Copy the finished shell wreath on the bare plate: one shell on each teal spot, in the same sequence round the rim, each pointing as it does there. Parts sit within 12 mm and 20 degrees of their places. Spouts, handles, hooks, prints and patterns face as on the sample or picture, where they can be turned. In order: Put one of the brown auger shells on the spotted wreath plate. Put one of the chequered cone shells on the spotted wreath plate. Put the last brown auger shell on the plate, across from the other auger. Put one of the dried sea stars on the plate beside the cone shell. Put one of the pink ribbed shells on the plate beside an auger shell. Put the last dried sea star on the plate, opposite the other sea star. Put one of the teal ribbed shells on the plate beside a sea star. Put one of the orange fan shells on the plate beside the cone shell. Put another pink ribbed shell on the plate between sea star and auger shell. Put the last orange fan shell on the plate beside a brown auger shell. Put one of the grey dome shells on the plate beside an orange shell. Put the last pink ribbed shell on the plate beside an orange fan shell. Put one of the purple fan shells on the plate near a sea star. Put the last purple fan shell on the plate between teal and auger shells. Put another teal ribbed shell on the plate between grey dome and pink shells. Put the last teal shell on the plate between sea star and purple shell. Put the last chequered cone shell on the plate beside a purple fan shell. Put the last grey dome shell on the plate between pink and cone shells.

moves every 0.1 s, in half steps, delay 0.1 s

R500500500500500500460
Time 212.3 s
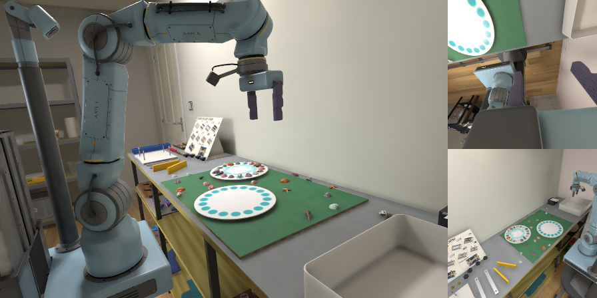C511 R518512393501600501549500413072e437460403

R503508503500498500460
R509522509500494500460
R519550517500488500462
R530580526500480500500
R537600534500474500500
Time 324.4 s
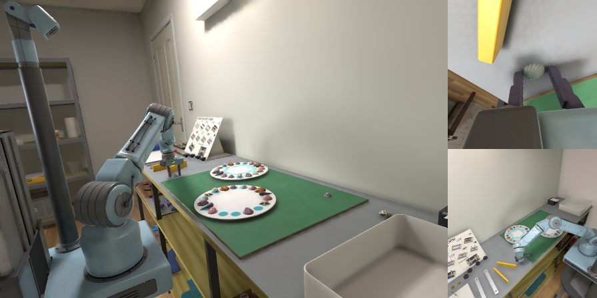C511 R421593565499600501599501511040e437511491

hold
R500500500500500500484
hold
hold
hold
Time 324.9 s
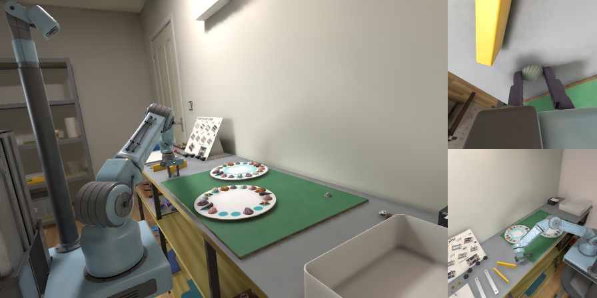C511 R421594565499600501599501511031e437511491

hold
hold
R501484498500500500490
R505466493
R515454480500504500500
R530450463500510500500
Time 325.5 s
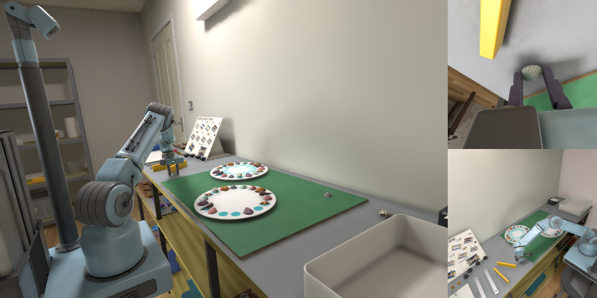C511 R421590565499600501599501511031e437509490

R546452440500514500500
R561460422500516500500e543432432
R569474413500520500500e547436429
R574482406498522499500
R572488405498520499500
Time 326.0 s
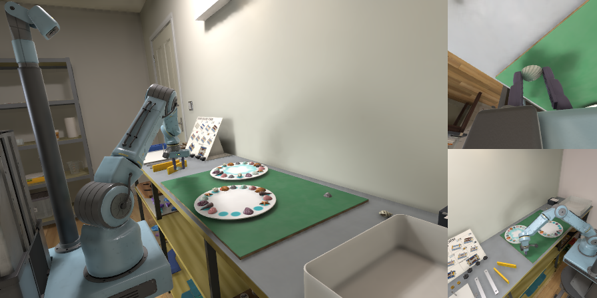C511 R434580548500600501600500497031e446493475

R572490407499520502500
R572492405499520502500
R572492405500520500500
R574494406498522499500
R574494406498522499500
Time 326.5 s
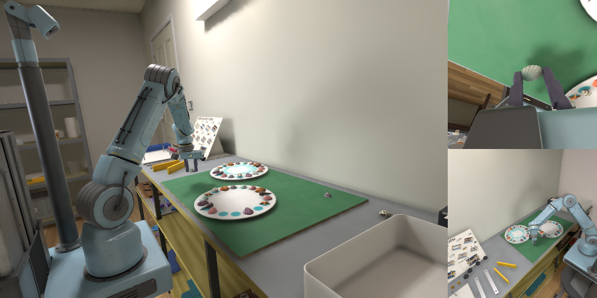C511 R454577522500600501598501478031e453479455

R572498407500520500500
R572500405500520500500
R575500404500522500500
R574502408500520500500
R574504406498520499500
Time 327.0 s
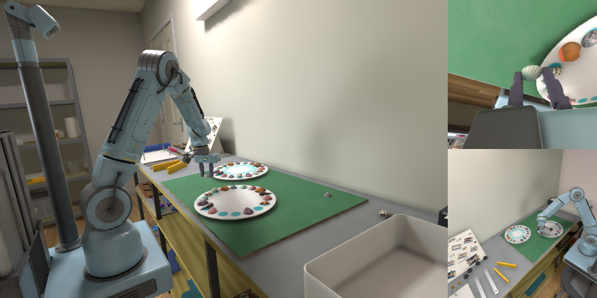C511 R474576497500600501591501459031e456472437

R572506405498520499500
R572508405500522500500e520496450
R574508406500522500500e524500451
R574510406500520500500
R574512406500520500500
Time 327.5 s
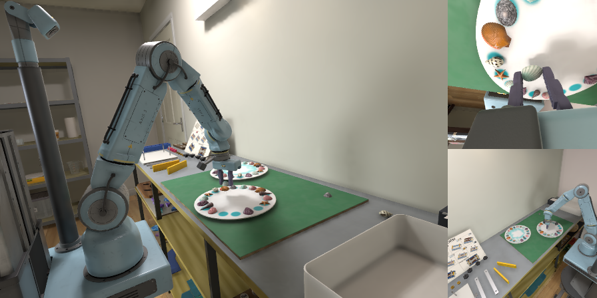C511 R495578471500600501581501441031e460470424

R574512408500522500500
R571514409498520499500
R562522420498516499500
R549530439500514500500
R530530463500510500500
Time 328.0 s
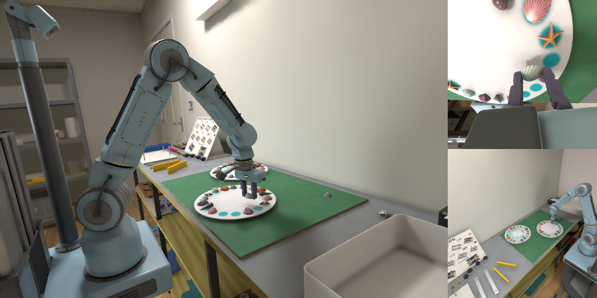C511 R514582447500600501569500428031e468473414

R514526482
R505518493
R503512499
hold
hold
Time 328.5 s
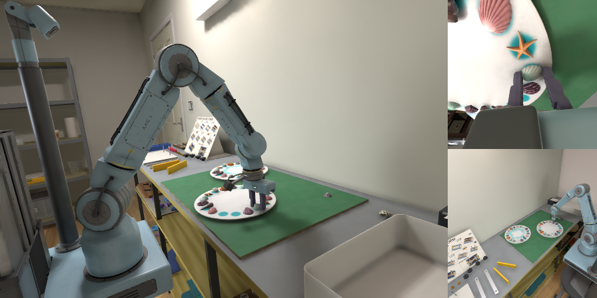C511 R518588441500600501566500425031e473476412

hold
R500500500500500500510
R500500500500500500506
hold
hold
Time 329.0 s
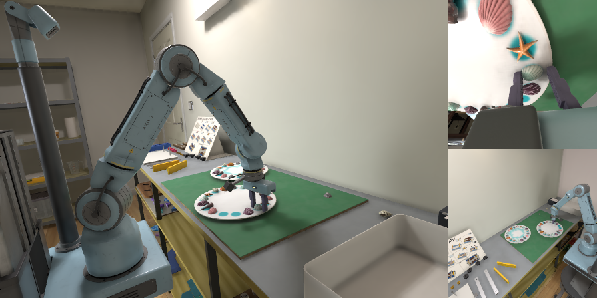C511 R519589441500600501566500425041e473476413

hold
hold
R500484500
R505468498500502500500
R524464495503508497500
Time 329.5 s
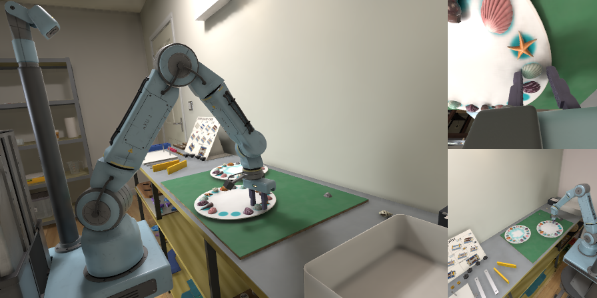C511 R519586441500600501566500425037e472475412

R546472494505516493488
R573480488506524492500
R594486485507530488500
R609490480508536486500
R614492480509538484500
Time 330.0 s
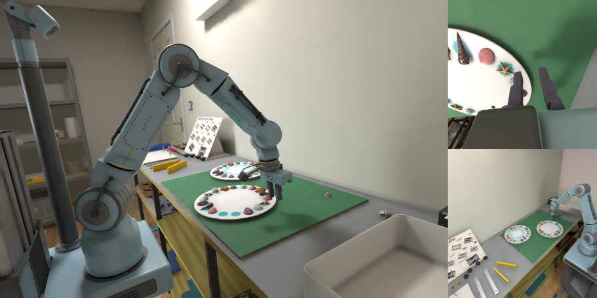C511 R537580439509599505549500413025e474476410

R616494481507538484500
R616494479505538483500
R617496477504538482500
R617498477502538481500
R617502477502538481500
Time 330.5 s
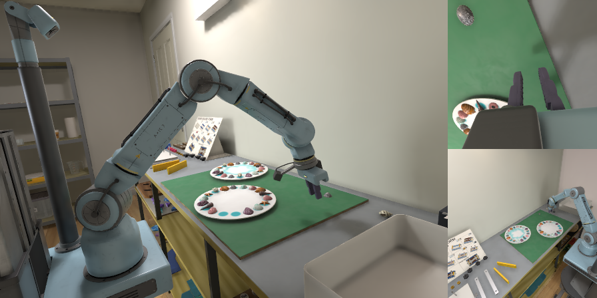C511 R568578433525597505516501401025e486486411

R615504477502538481500
R614506474499538482500
R611508477497536481500
R601514479497534483500
R592520479496532485500
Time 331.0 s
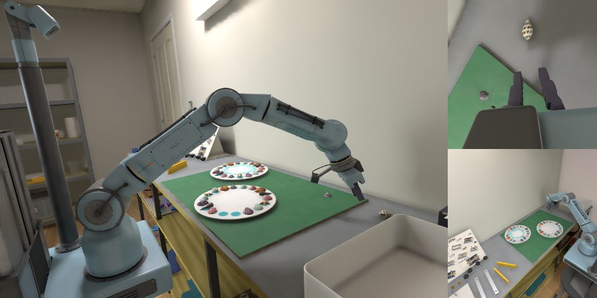C511 R599580426540591493481501402025e500504418

R573524484497526488500
R552528492498518490500
R528520495499510493500
R515512496
R506502496
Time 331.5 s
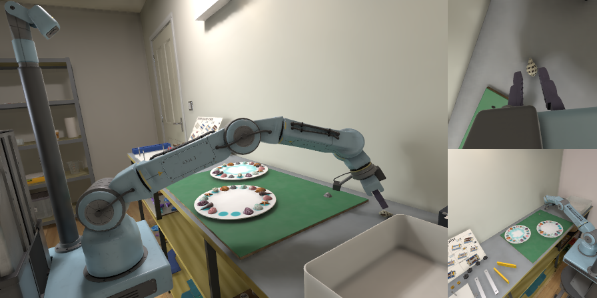C511 R613586423546588484464502407025e510526422

hold
hold
hold
R501520498500496500500
R502540495498494499500
R501538494
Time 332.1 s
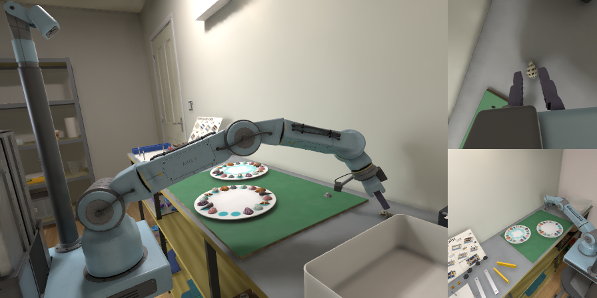C511 R614587423546587485465502406025e511527422

R500520500
R499508502
hold
hold
R500500500500500500485
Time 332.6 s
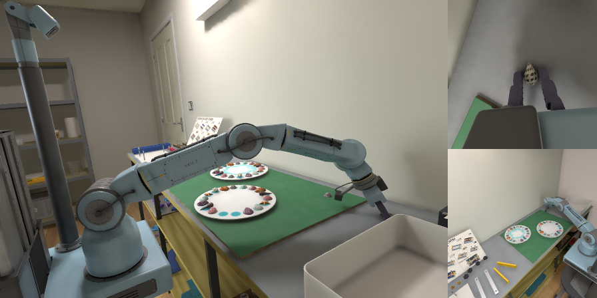C511 R614593422547587484467501406025e511529421

hold
hold
hold
hold
hold
R498484499
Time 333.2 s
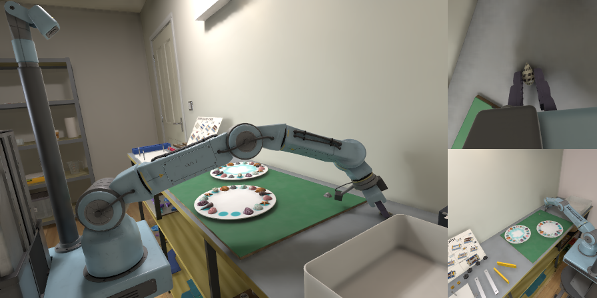C511 R614593422547587484467501406018e511529422

R494466499500502500500
R478452501500508500500
R458452506500514500500e468430512
R431454509500522500500
R410462511500530500500
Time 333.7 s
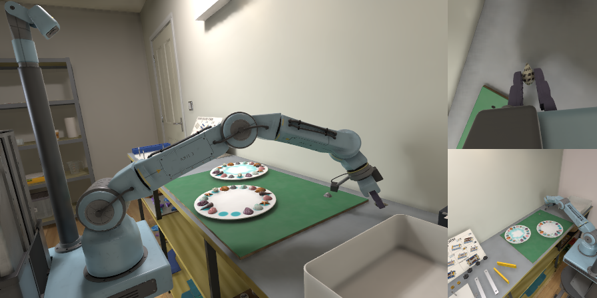C511 R609584423546587482461501408018e507519423

R397474511500534500500
R393486510498536499500
R390490511497538501500
R390492512497538501500
R389496510500538500500
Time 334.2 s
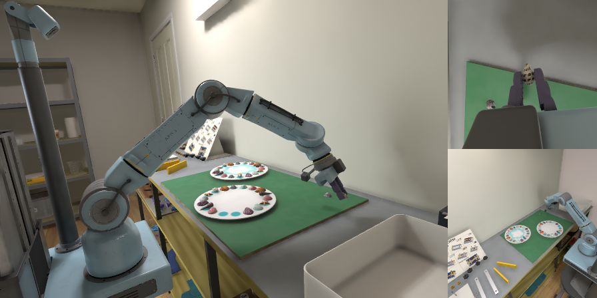C511 R582578426539587469435502424018e489497436

R388498512500538500500
R390500511497536501500
R388502512497538501500
R388502512498538499500
R388504512498536499500
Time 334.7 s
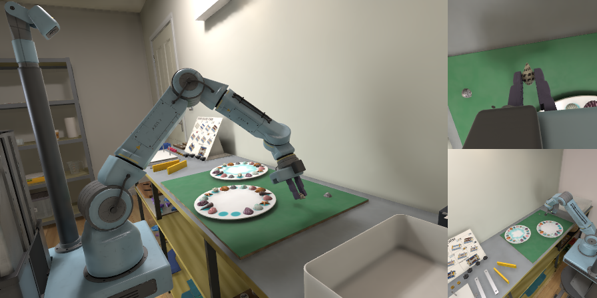C511 R552577428526586457413501450018e471487449

R388508512499536502500
R388510512499538502500
R388512512497538501500
R390512511497536501500
R408520510500530500500
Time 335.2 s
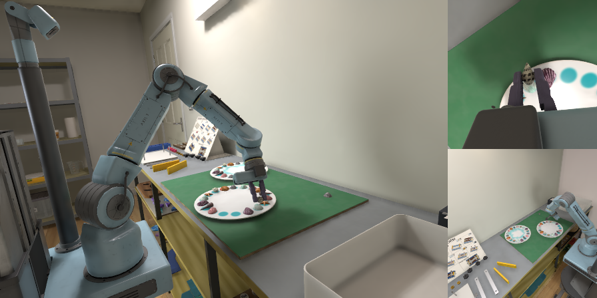C511 R521580431510586450402501482018e455482456

R427530507500524500500e479500513
R452532505499516502500e494506513
R475526502499508502500e505510513
R492520503e507508510
R499512502
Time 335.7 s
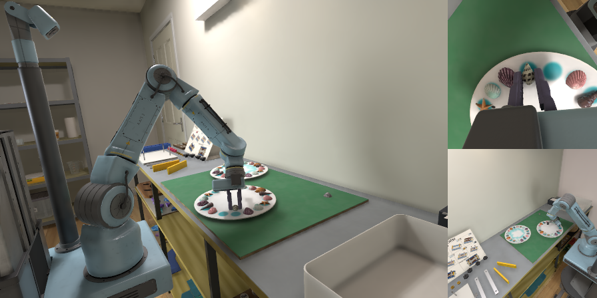C511 R504586432500586449400500501018e450482460

R500506500
hold
hold
R500500500500500500510
R500500500500500500507
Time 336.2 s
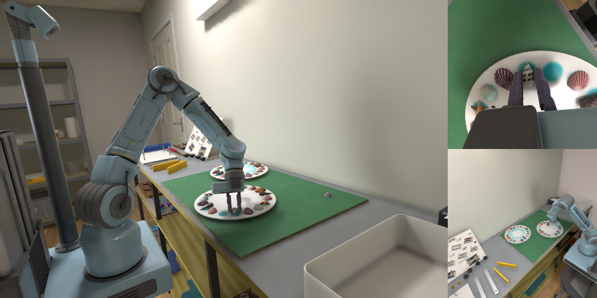C511 R504588433500586449400500501018e451483461

hold
hold
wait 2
R502484501
R507468503501498498500
R526464509504486500500
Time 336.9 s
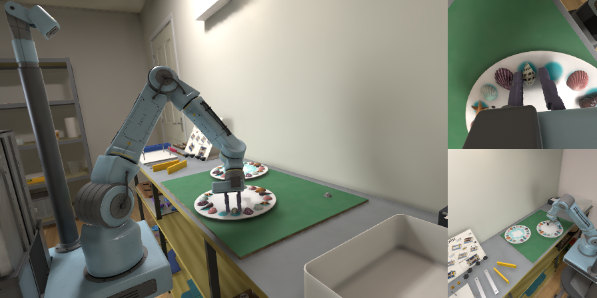C511 R504587433500586448400500501025e450482460

R549472517508474501509
R578480526514458502500
R601488534518446504500
R616492540519438506500
R618494544520436509500
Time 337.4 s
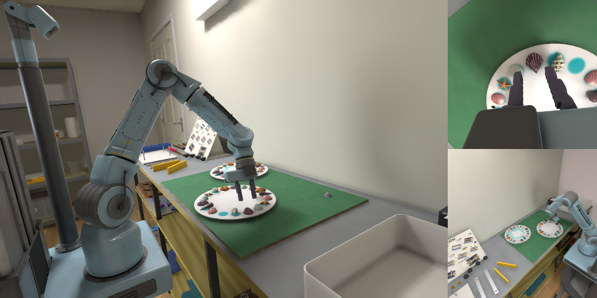C511 R520580438513590459404500471034e454479453

R618496545519434511500
R616500545518432514500
R613502546517434516500
R612504543514434517500
R601508538512440516500
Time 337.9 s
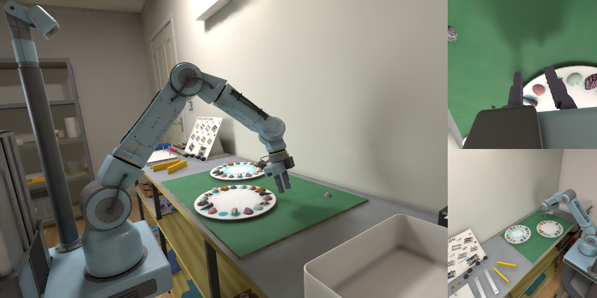C511 R551578451519597485438500422034e475485440

R588510534509446515500
R578512530507452514500
R564514524505460513500
R553514519503466512500
R549512517502470510500
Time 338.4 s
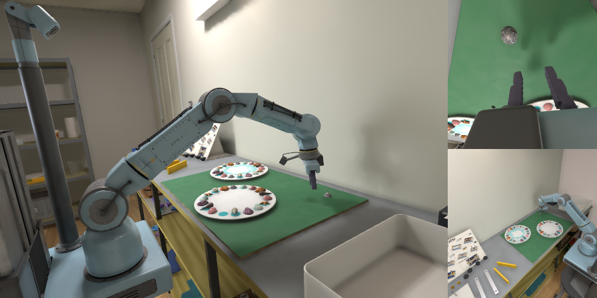C511 R574580459508600499481500402034e497505434

R546516516501474507500
R537520514501478507500
R530520511499482506500
R517518505501488503500
R505510502
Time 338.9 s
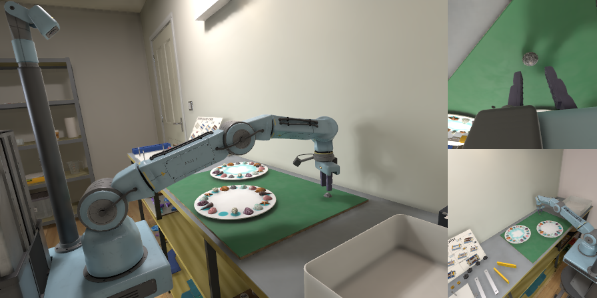C511 R586585463501600500505500400034e508531436

R500502500500500500500
R502504501
hold
hold
R498514499
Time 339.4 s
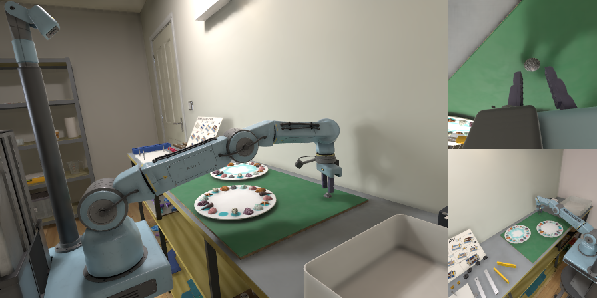C511 R586586463500600501507501400034e509534436

R497530501
R497528501
R500518500
R500506491
R503502479
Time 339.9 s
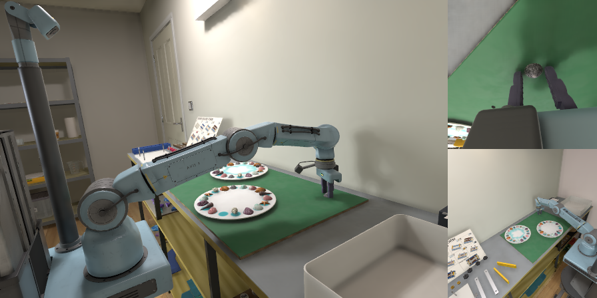C511 R586591463500600501507501400034e509534436

R503498460
R504502443
R506502428
R506502422
R506502426
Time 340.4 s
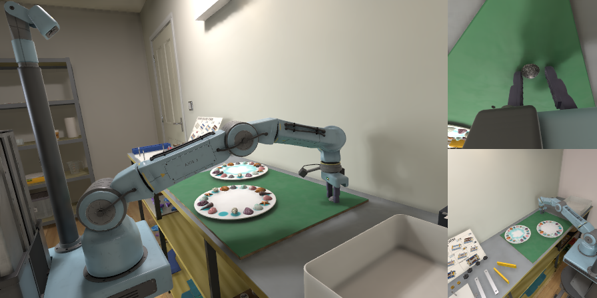C511 R587591451500600501507501400034e509527429

R504500441
R501500463
R501500478
hold
hold
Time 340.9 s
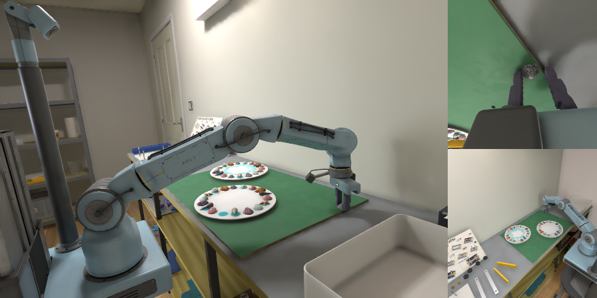C511 R588591438501600501507501400034e509523422

R500502500
hold
R500502500500496500500
R497502503500476500500
R494500504500454500500
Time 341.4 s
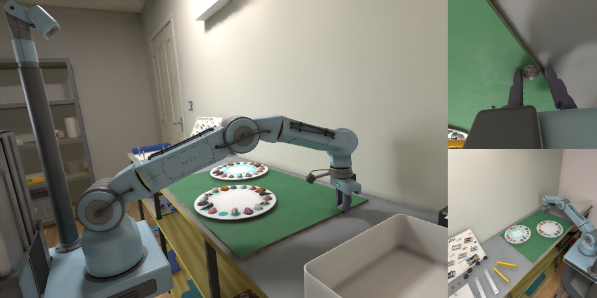C511 R588592438501600501510501401034e509524421

R492498503500444500500
R494498499502446501500
R499498493507466503500
R504498491515486506500
R506498492521498512500
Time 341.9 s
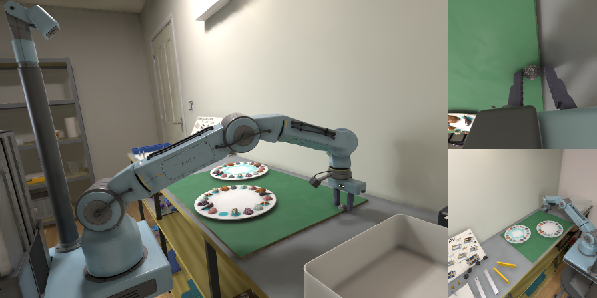C511 R587591437499600504549504413034e509522419

R503500493525502513484
R502502496516502509500
hold
hold
hold
